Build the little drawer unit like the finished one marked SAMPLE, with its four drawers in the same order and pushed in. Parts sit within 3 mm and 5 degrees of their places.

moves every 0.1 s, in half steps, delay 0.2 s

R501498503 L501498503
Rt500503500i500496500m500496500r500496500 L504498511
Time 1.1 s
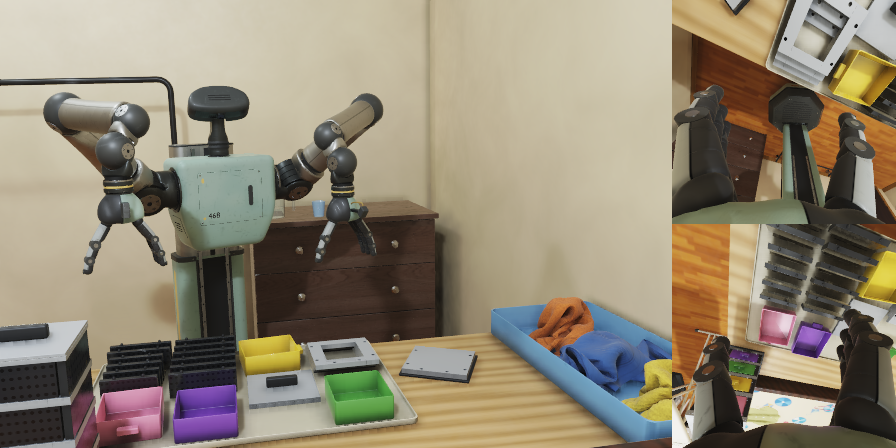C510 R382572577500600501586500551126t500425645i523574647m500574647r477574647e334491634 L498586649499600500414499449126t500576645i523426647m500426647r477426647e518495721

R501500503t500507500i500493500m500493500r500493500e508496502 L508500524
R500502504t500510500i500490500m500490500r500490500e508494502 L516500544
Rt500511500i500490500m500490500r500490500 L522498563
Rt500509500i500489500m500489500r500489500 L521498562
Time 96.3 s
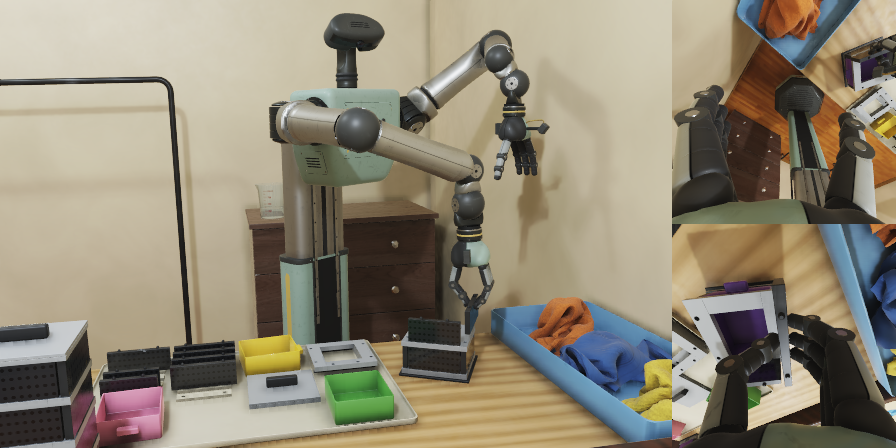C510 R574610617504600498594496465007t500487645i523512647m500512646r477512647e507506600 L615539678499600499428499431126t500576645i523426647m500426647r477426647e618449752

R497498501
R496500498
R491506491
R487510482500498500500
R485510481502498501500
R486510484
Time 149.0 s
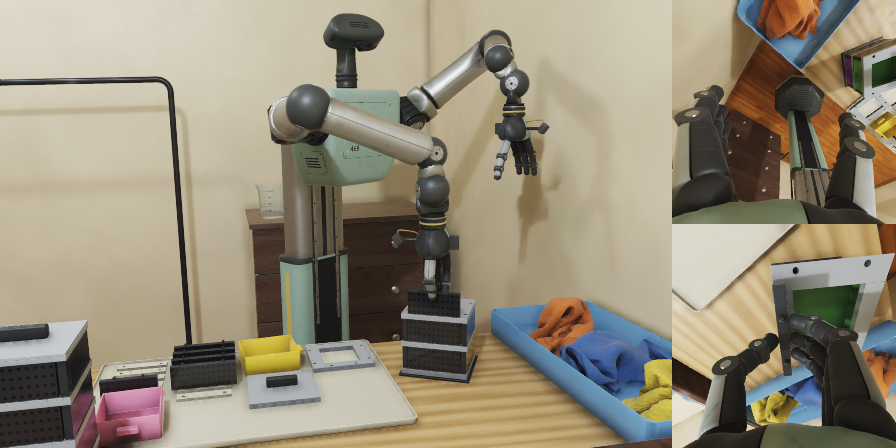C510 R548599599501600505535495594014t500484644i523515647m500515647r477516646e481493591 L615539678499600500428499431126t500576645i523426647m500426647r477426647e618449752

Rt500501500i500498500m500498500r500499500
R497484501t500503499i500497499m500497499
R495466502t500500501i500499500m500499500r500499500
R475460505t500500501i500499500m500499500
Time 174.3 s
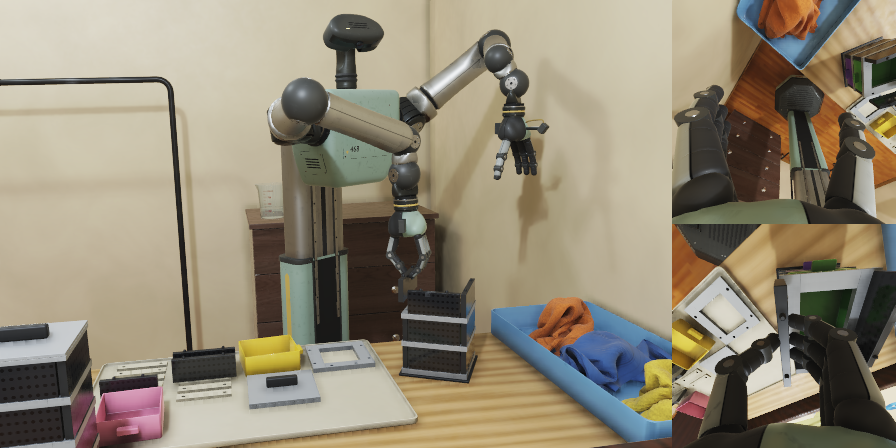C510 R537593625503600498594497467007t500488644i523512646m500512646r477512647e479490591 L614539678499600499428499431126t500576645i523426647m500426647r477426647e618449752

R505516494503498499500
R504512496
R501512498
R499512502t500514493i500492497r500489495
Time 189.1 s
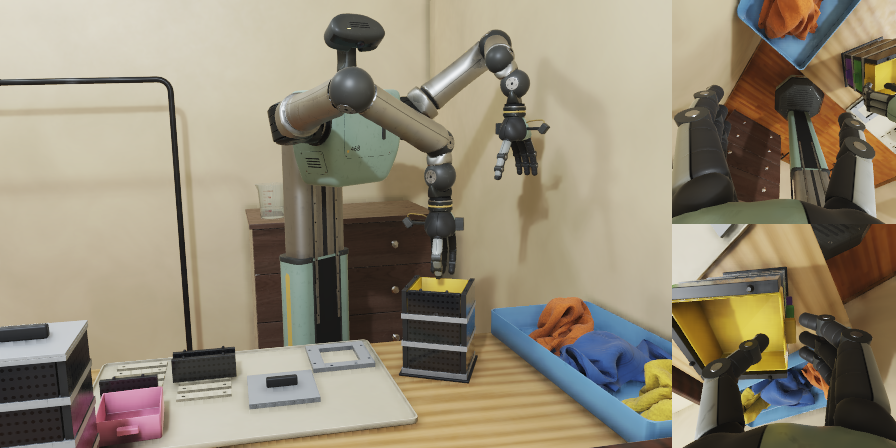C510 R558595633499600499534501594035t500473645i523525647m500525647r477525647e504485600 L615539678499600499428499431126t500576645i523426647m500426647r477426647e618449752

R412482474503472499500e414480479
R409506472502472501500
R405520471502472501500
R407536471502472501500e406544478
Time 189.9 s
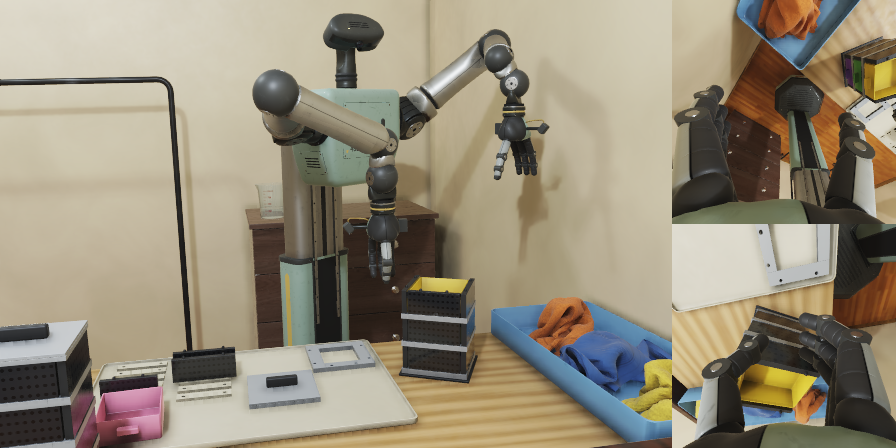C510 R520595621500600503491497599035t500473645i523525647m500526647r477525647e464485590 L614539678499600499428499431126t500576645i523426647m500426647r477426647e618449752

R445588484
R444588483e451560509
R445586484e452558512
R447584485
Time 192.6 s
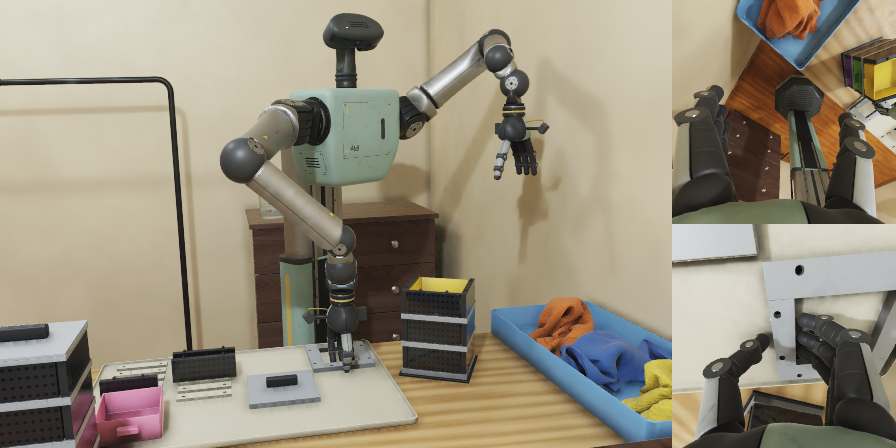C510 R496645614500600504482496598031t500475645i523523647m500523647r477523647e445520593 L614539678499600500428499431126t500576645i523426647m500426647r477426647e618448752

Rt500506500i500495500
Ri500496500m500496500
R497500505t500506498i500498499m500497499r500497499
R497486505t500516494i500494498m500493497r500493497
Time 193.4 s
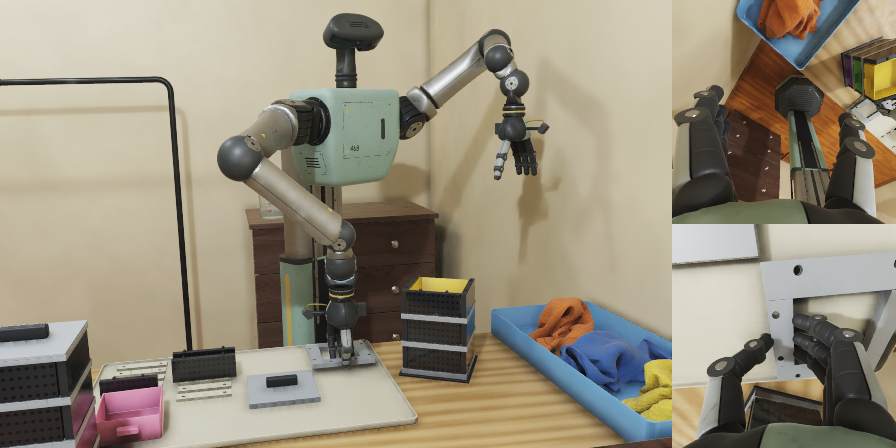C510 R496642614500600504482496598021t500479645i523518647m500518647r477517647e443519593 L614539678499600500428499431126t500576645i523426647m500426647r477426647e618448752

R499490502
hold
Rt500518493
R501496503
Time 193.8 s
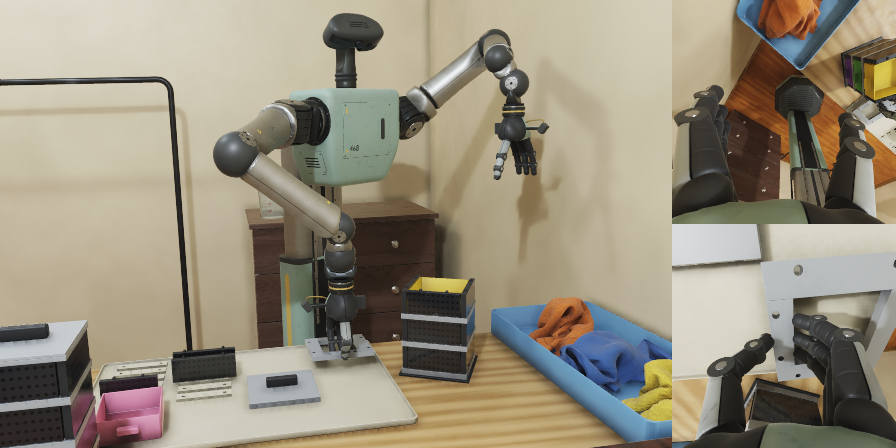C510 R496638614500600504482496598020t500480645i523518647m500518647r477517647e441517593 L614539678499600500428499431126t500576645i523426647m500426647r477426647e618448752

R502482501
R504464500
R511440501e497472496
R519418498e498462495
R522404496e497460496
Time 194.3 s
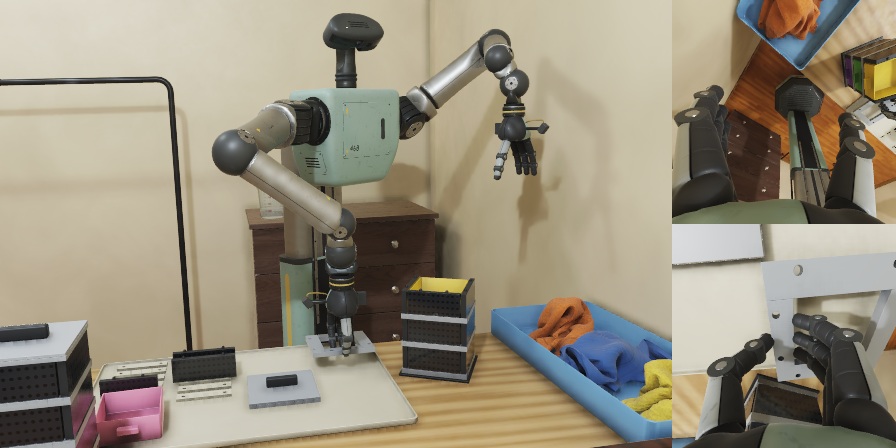C510 R496634614500600504482496598021t500479645i523518647m500518647r477517647e440515593 L614539678499600500428499431126t500576645i523426647m500426647r477426647e618448752

R524398496e497458496
R524398496e502460496
R524398496e507460495
R524396496e510458498
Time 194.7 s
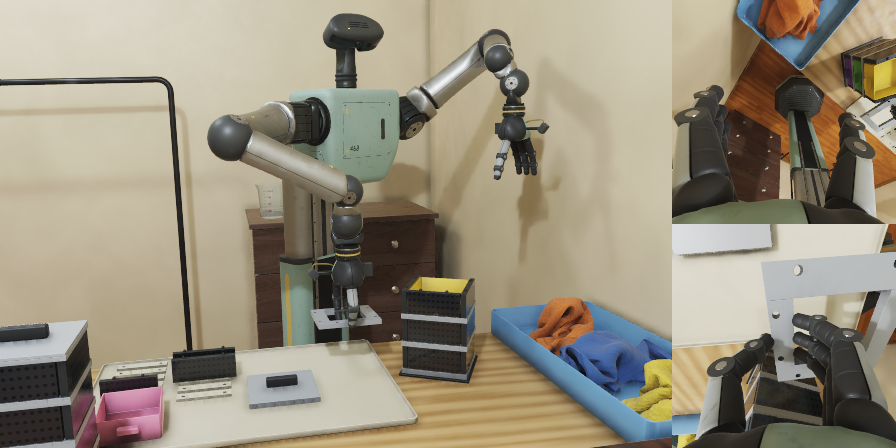C510 R501615612501600504482496598020t500479645i523518647m500518647r477517647e439507593 L614539678499600500428499431126t500576645i523426647m500426647r477426647e618448752

R524398496e513448497
R524402496502506501500e516434499
R524408496502512501500e525424504
R532430494502516501500e535436502
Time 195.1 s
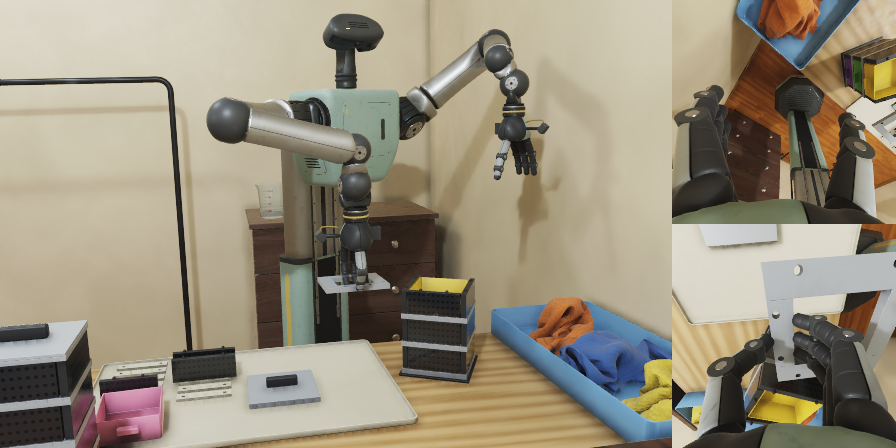C510 R506593611500600504482497598020t500479645i523518647m500518647r477517647e439497593 L614539678499600500428499431126t500576645i523426647m500426647r477426647e618449752

R545456491504522502500e542456496
R566480484504528500500
R585498478504530500500
R594512478504532500500
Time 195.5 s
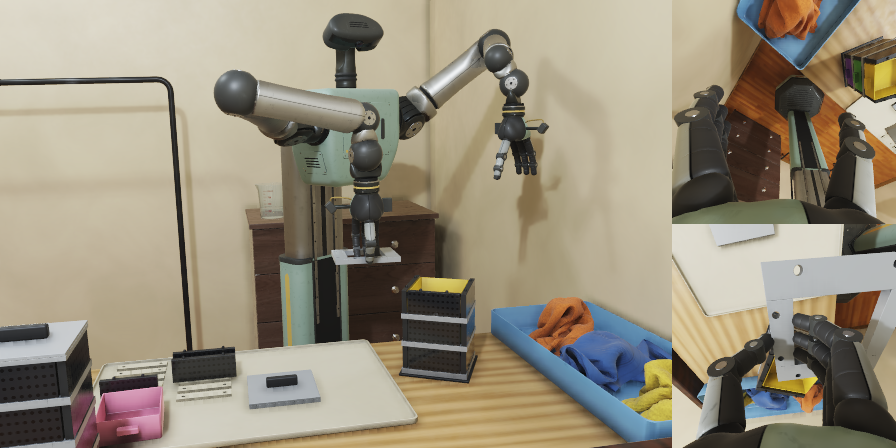C510 R514578609500600505494495600020t500479645i523518647m500518647r477517647e445484593 L614539678499600500428499431126t500576645i523426647m500426647r477426647e618449752

R600516479504532500500
R597520477504532500500
R591524479504530497500
R575526484502520496500e572514504
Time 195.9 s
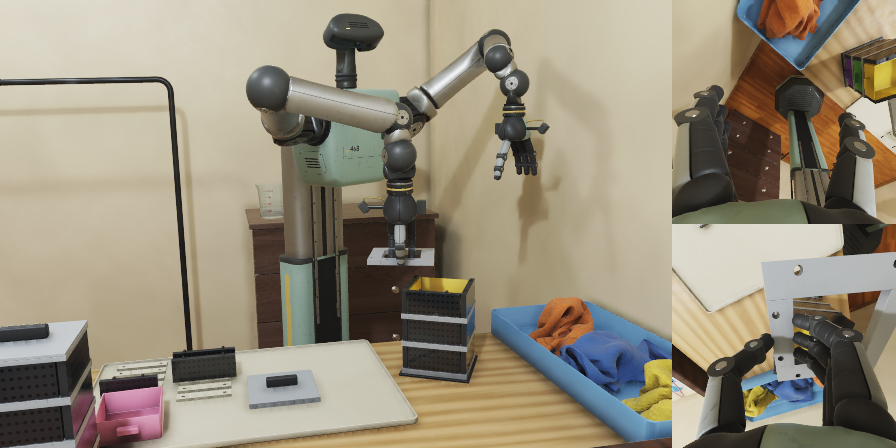C510 R533580604501600508518492598020t500479645i523518647m500518647r477517647e464483591 L615539678499600500428499431126t500576645i523426647m500426647r477426647e618449752

R553524488501508498500
R529524492
R510526498
R500516500
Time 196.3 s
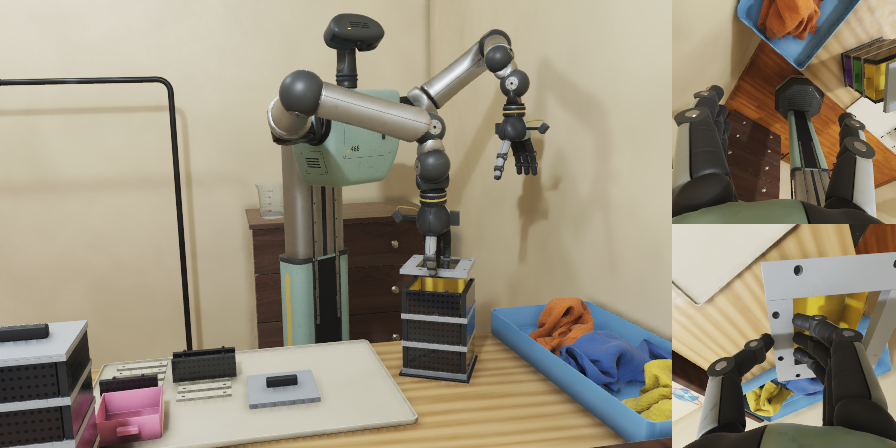C510 R550586600502599510532490594020t500479645i523518647m500518647r477517647e479486591 L615539678499600499428499431126t500576645i523426647m500426647r477426647e618448752

R497504501
hold
hold
hold
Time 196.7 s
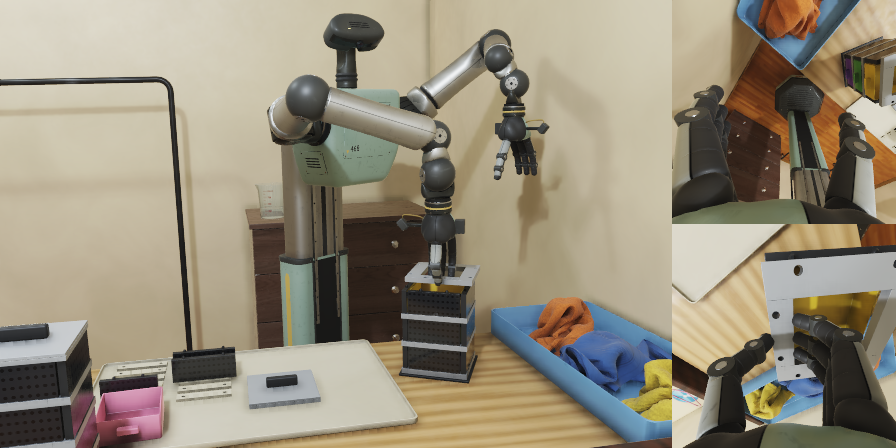C510 R552590599503599510532490594020t500479645i523518647m500518647r477517647e481488591 L615539678499600499428499431126t500576645i523426647m500426647r477426647e618449752

hold
R491504504
R486510506501502498500
R487512504
R491510504
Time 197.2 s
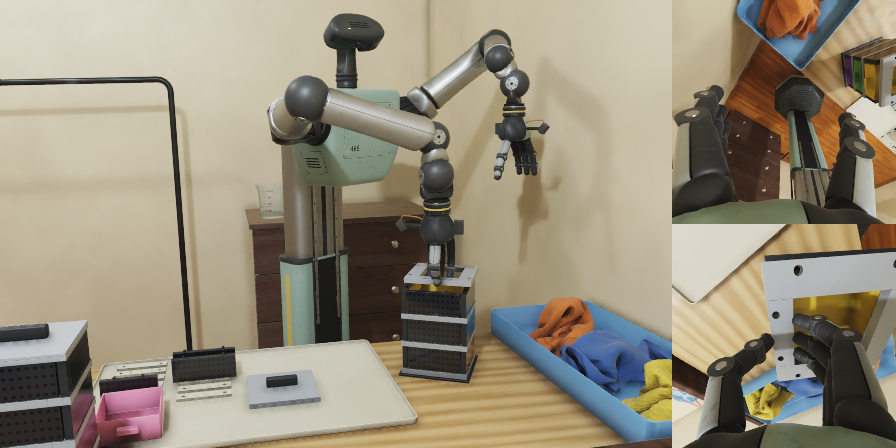C510 R551590599503599510532490594020t500479645i523518647m500518647r477517647e481489591 L615539678499600499428499431126t500576645i523426647m500426647r477426647e618449752

R494510504
R496512503
R499512502
R499510502
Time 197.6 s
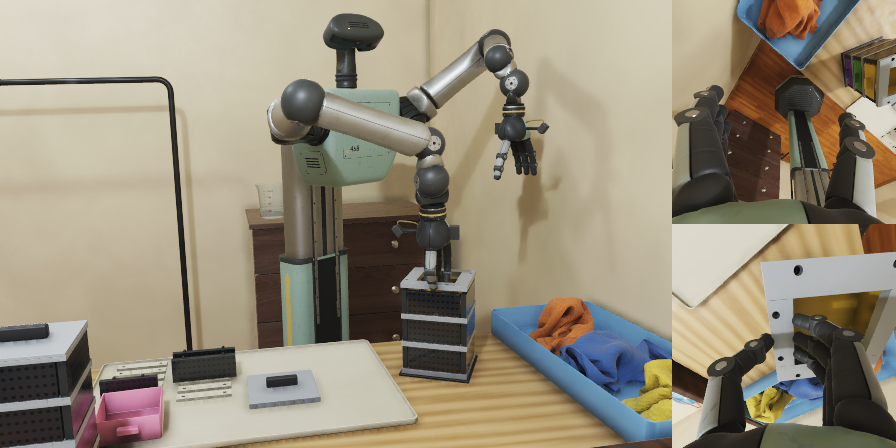C510 R549593600504599510533489594020t500479645i523518647m500518647r477517647e479491591 L614539678499600500428499431126t500576645i523426647m500426647r477426647e618449752

R497506501
hold
hold
hold
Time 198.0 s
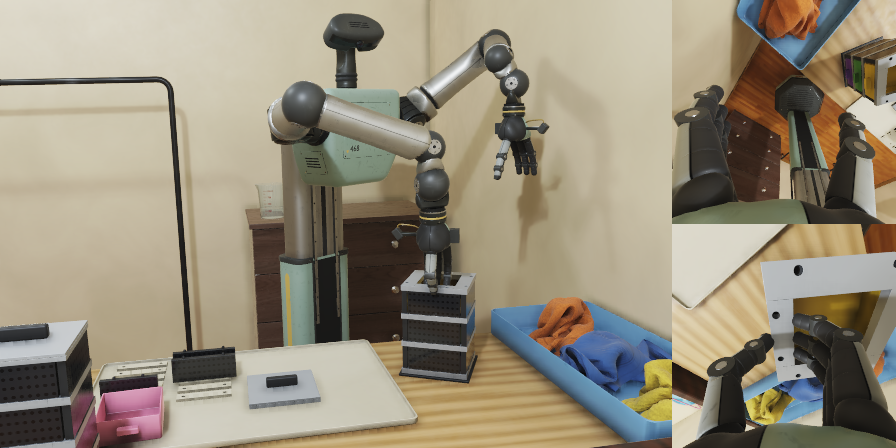C510 R549595600504599510533489594020t500480645i523518646m500518647r477517647e479492591 L614539678499600499428499431126t500576645i523426647m500426647r477426647e618448752

R497502501t500513496i500491497m500491497r500491497
Rt500504499i500497499m500497499r500497499
Rt500499500i500501500m500501500r500501500
R497500501
Rt500499500i500501500m500501500r500501500
Ri500501500m500501500r500501500
R499500502t500497500i500503500m500503500r500503500
Rt500493500i500507500m500508500r500508500
Rt500491500i500508500m500508500r500508500
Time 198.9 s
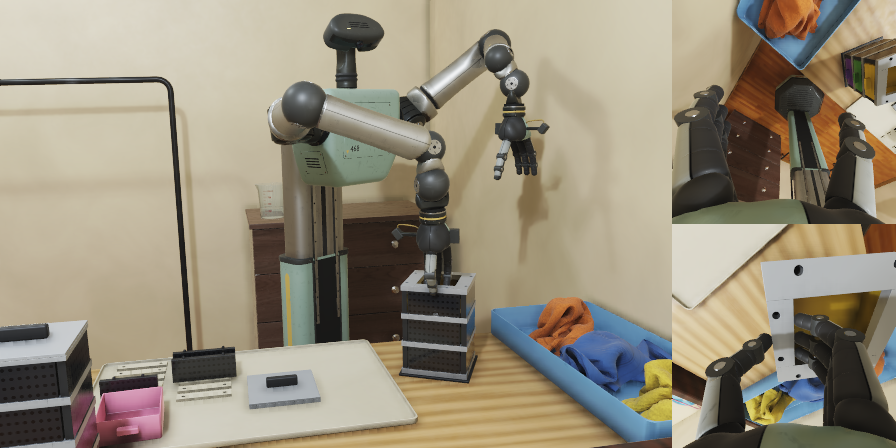C510 R549595600504599510533489594025t500477645i523520647m500520647r477519647e479492591 L615539678499600500428499431126t500576645i523426647m500426647r477426647e618449752

Rt500494500i500506500
R497490501t500505500i500495500m500494500r500494500
R496474503t500505500i500495500m500494500r500494500
R484462501i500494500
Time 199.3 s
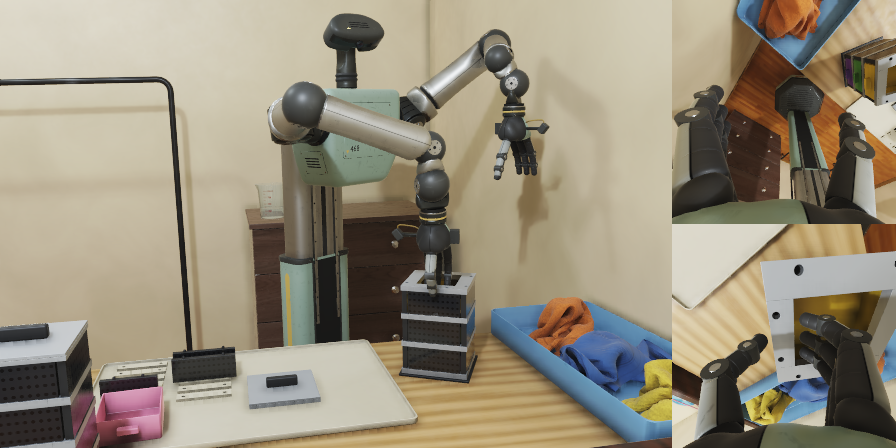C510 R549595600504599510533489594039t500470645i523527647m500527647r477527647e479492591 L615539678499600499428499431126t500576645i523426647m500426647r477426647e618449752

R465462498498498499500t500505500i500495500m500495499r500495499
R439468492498496499500t500505500i500496500e445482497
R413474486500494500500t500502500i500499500m500499500r500499500e420482498
R401486484500492500500t500505499i500497499m500497499r500496499
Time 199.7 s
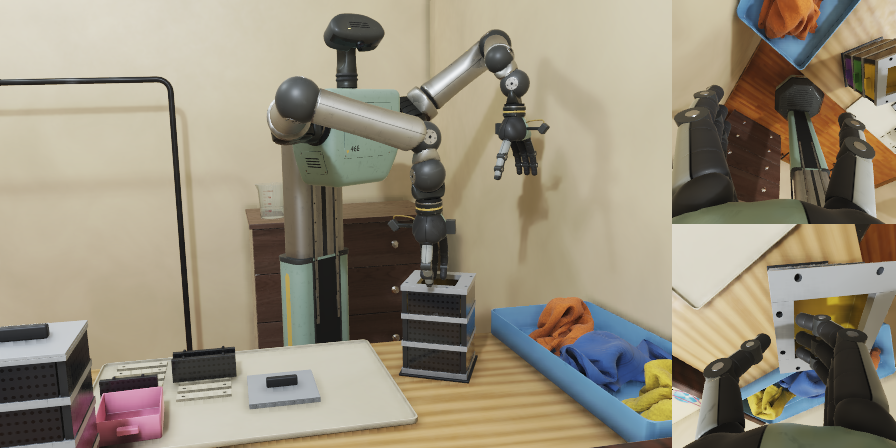C510 R546589600504599510532490594028t500475645i523521647m500521647r477521647e474489590 L615539678499600499428499431126t500576645i523426647m500426647r477426647e618449752

R394504485499490502500t500501500i500499500m500499500r500499500
R396518484497490501500t500503499i500498499
R396524484497490501500t500507498i500496499m500497499r500497499
R398526485497490501500t500501500i500500501m500500501r500501500
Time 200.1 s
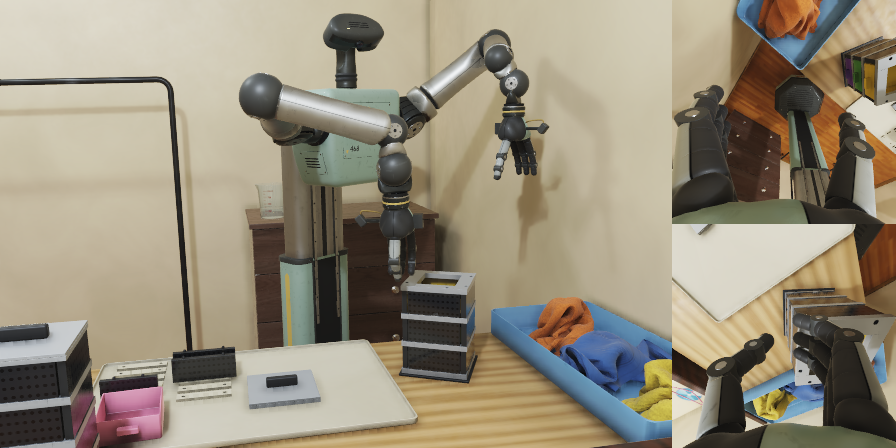C510 R526586596504600509527490596021t500480645i523518646m500518646r477517646e454487591 L614539678499600499428499431126t500576645i523426647m500426647r477426647e618449752

R398526485498490504500i500501500
R398524485498490504500i500502501m500501501
R396524484497490501500t500498501i500501500
R396524484497492501500
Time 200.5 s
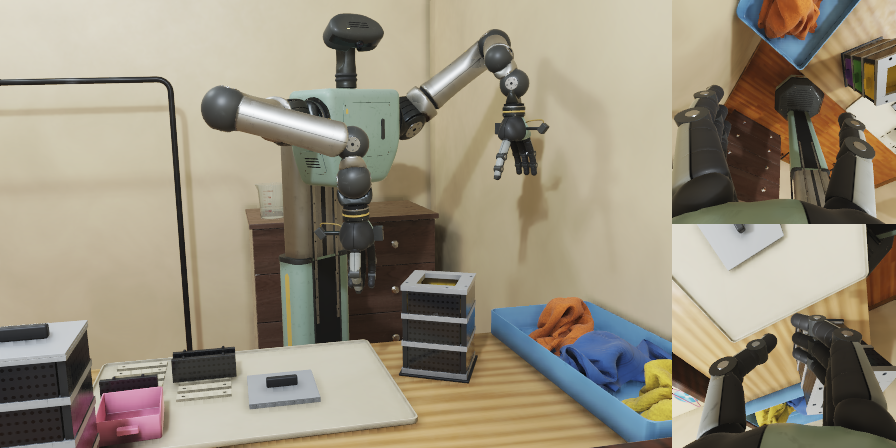C510 R506591593503600508521491597017t500483644i523517646m500517646r477517646e434493595 L614539678499600500428499431126t500576645i523426647m500426647r477426647e618449752

R395526486497492501500
R397526487497490501500
R397526487497490501500
R398524485497490501500
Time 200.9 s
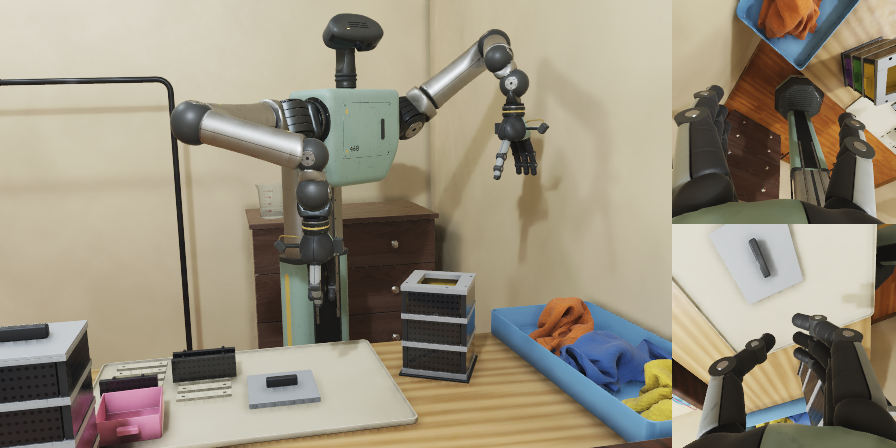C510 R484597589502600507514493599020t500481645i523518647m500518647r477518646e415500604 L614539678499600500428499431126t500576645i523426647m500426647r477426647e618449752

R398524485497490501500e446514549
R398524485497490501500
R397524487497492501500
R398524485497492501500
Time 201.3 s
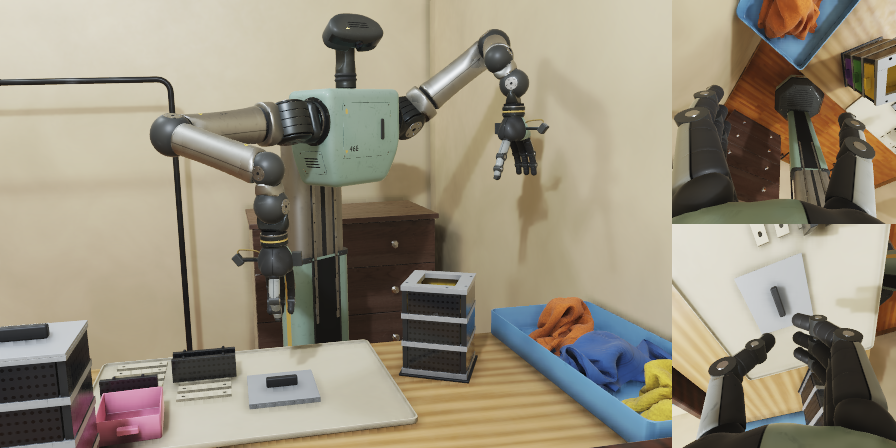C510 R459603584502600505505495600020t500481645i523518647m500518647r477518646e400506617 L614539678499600500428499431126t500576645i523426647m500426647r477426647e618449752

R398524485497490501500
R398524485497490501500e475504537
R398522485497490501500e479506532
R398522485497490501500e484506528
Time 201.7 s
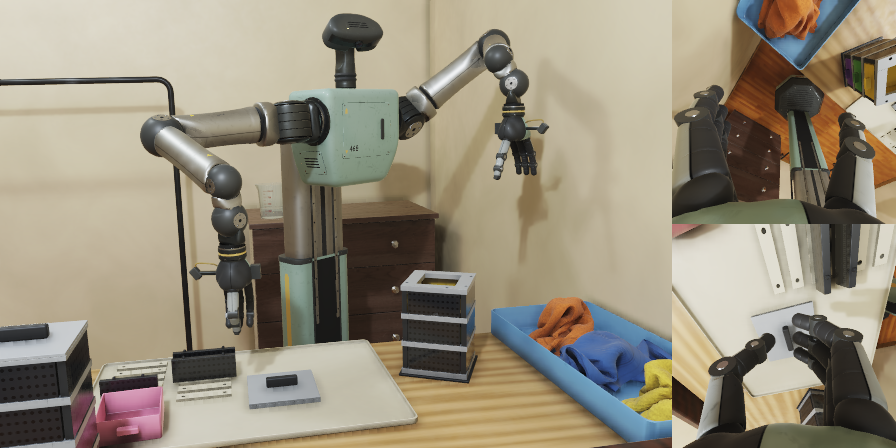C510 R436609581501600504499496600020t500481645i523518647m500518647r477518646e392506628 L614539678499600500428499431126t500576645i523426647m500426647r477426647e618449752

R399520488497490501500e488498523
R395520486497490501500e492500516
R398520485497490501500
R395520486497492501500
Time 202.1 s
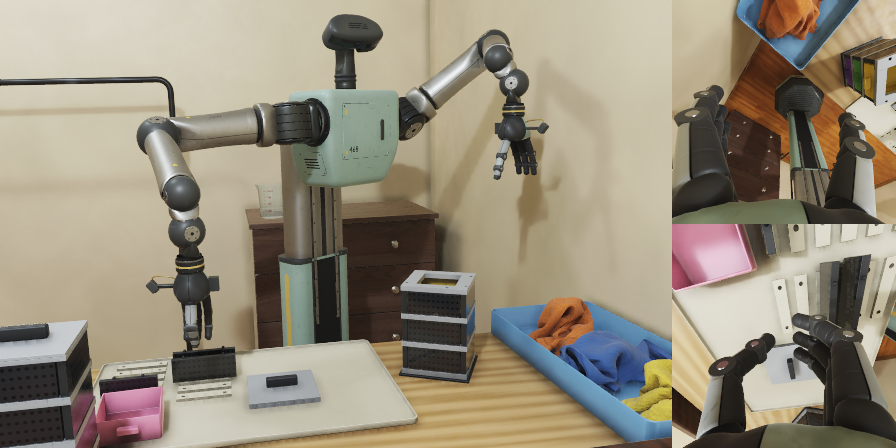C510 R414614577501600503491497600020t500481645i523518647m500518647r477518646e388507634 L614539678499600500428499431126t500576645i523426647m500426647r477426647e618449751

R398514485496492500500
R409516486497492501500
R428516488497496501500
R454520493
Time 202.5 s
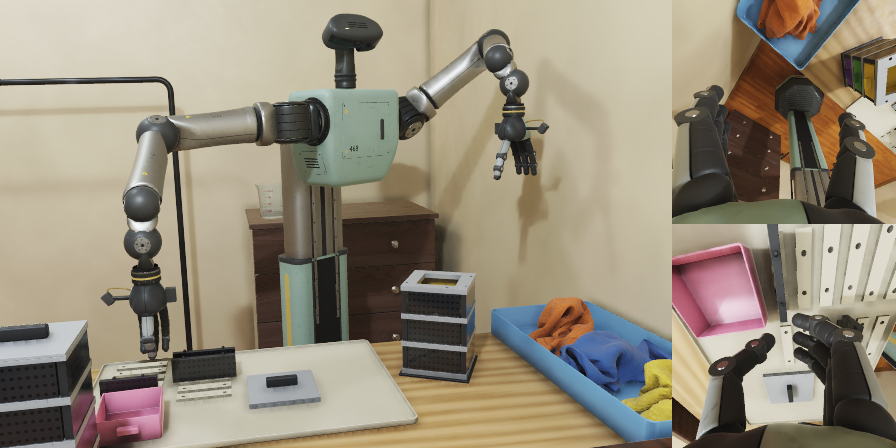C510 R394618573501600502485498599020t500481645i523518647m500518647r477518646e388506635 L614539678499600500428499431126t500576645i523426647m500426647r477426647e618449751

R478524500e510510485
R495520502e506514487
hold
R501500503
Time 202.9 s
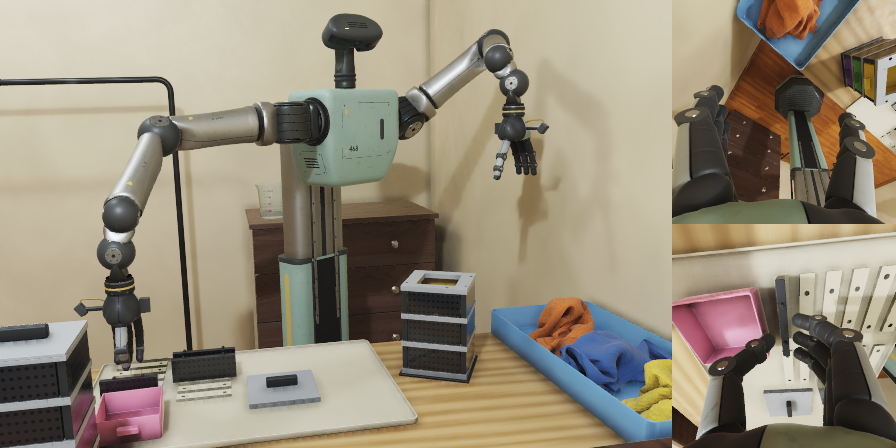C510 R380624571501600501483499598020t500481645i523518647m500518647r477518646e390507631 L614539678499600500428499431126t500576645i523426647m500426647r477426647e618449752

hold
hold
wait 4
R501512503
R502528501499498502500
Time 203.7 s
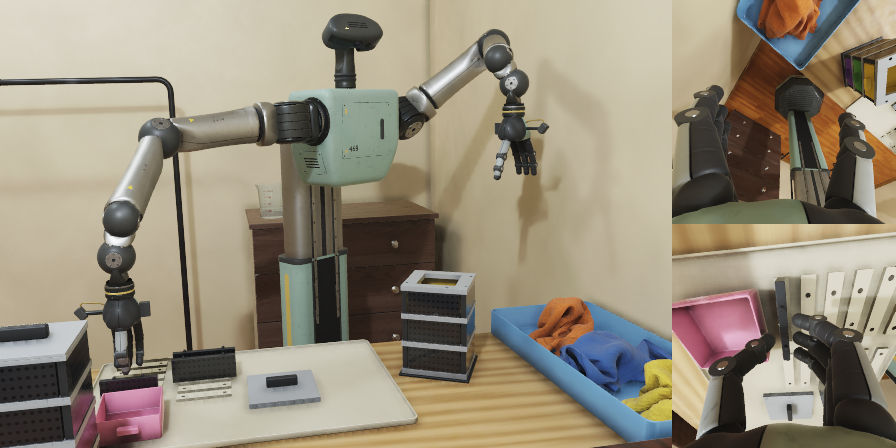C510 R380625571500600500483500599020t500481645i523518647m500518647r477518646e390508630 L614539678499600500428499431126t500576645i523426647m500426647r477426647e618449752

R503534499e521496466
R502530501t500502500i500498500m500497499r500499500e523490467
R500518504t500505500i500495500m500494499r500496500
R500506504
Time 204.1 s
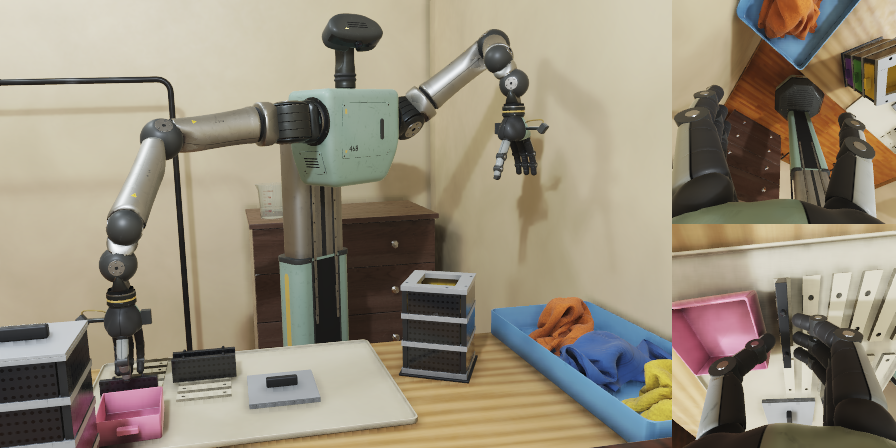C510 R381630571500600500482500598020t500481645i523518647m500518647r477518646e393508626 L614539678499600500428499431126t500576645i523426647m500426647r477426647e618449752

Rt500505500i500495500m500495500r500496500
Rt500505500i500495500m500496500r500496500
Rt500502500m500501500r500496500
Rt500501500i500499500m500499500r500499501
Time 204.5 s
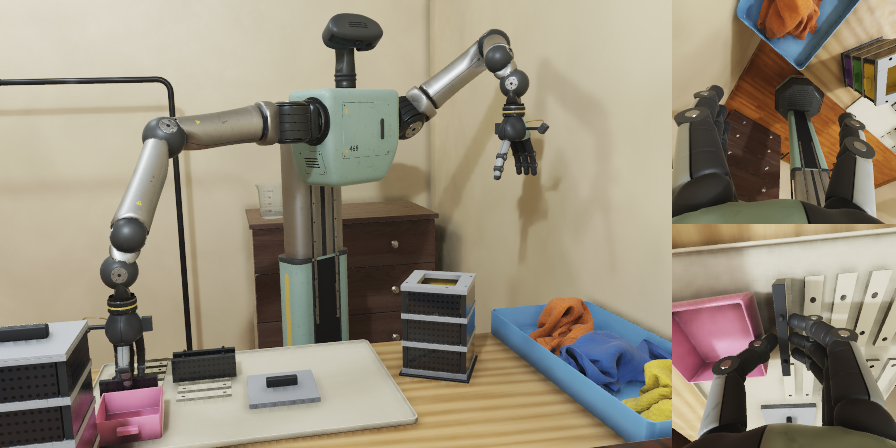C510 R381633571500600500482500598011t500485645i523514647m500513646r477515646e395508624 L614539678499600500428499431126t500576645i523426647m500426647r477426647e618449752

R501496503t500509496i500495498m500495498r500497499
R501484503t500517492i500491496m500491497r500493497e498490499
R498468504t500519490i500490495m500490496r500491496e492484507
R498462504t500517492i500491496
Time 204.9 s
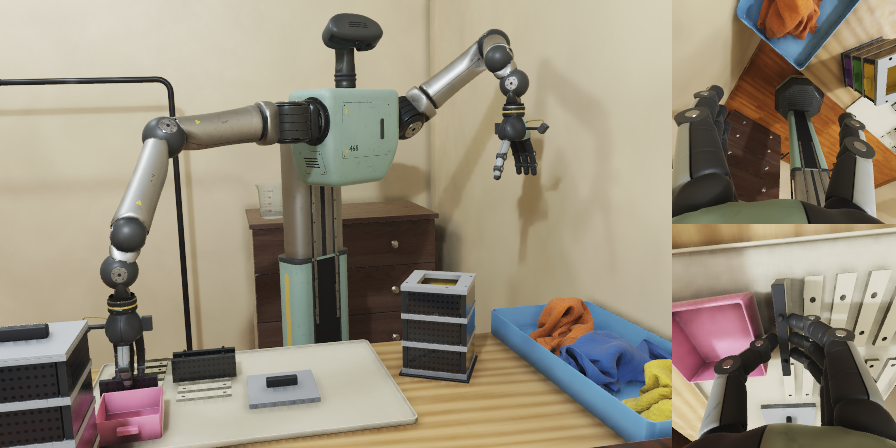C510 R381633571500600500482500598010t500485645i523512647m500513647r477513647e395508624 L614539678499600500428499431126t500576645i523426647m500426647r477426647e618449751

R500464504i500490496m500490496
R501478503r500491496
Rt500517492
hold
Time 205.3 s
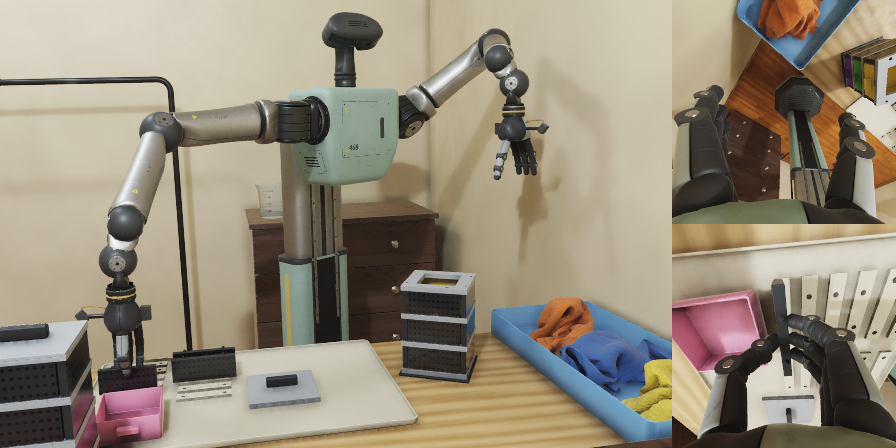C510 R380627571500600500482500598007t500488644i523511646m500512646r477512646e392504627 L614539678499600500428499431126t500576645i523426647m500426647r477426647e618448751

hold
hold
Re504494491
Re509488487 Le499506497
